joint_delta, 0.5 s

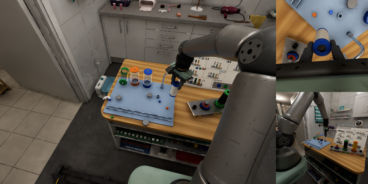R joints 9 29 23 100 -13 54 59, 554 73 162, 0 1 -100, 64 77 0, 40. Torso joints 505. Base. Camera 8 167 712, 63 14 -77, 22 -98 0

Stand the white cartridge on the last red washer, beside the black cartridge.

R627472480512522512346490 B500500500
